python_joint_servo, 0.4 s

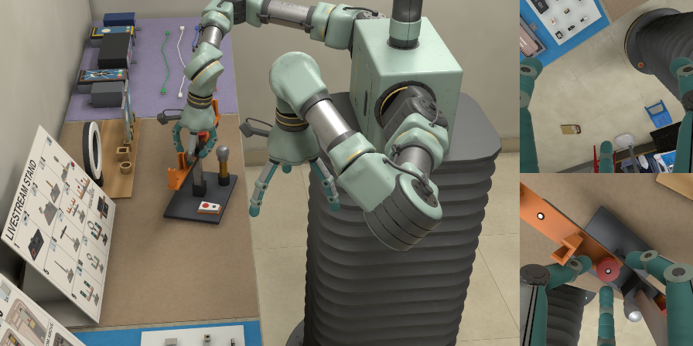R joints 98 29 -104 109 -125 91 -27, 499 -107 978, 18 -1 -98, -15 -99 -2, 43, tips 0 -27 146, 30 16 147, -24 14 147. L joints 120 72 -81 127 -119 149 -89, 303 349 1189, 0 0 -100, 0 -100 0, 142, tips 0 82 147, 71 -41 147, -71 -41 147. Torso joints 405. Base. Camera 432 1345 1959, -6 -81 -59, -100 8 -1
right.servo_j([1.709, 0.505, -1.817, 1.911, -2.178, 1.597, -0.470])
right.gripper.move(0.043)
right.move_thumb(0.000, -0.027, 0.146)
right.move_index(0.030, 0.016, 0.147)
right.move_middle(-0.024, 0.014, 0.147)
left.servo_j([2.094, 1.263, -1.416, 2.212, -2.084, 2.601, -1.557])
left.gripper.move(0.142)
left.move_thumb(0.000, 0.082, 0.147)
left.move_index(0.071, -0.041, 0.147)
left.move_middle(-0.071, -0.041, 0.147)
torso.move(0.405)
base.move(0.000, 0.000, 0.000)

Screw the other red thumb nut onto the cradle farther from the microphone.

right.servo_j([1.745, 0.459, -1.868, 1.843, -2.098, 1.590, -0.768])
right.gripper.move(0.040)
right.move_thumb(0.000, -0.028, 0.146)
right.move_index(0.024, 0.014, 0.147)
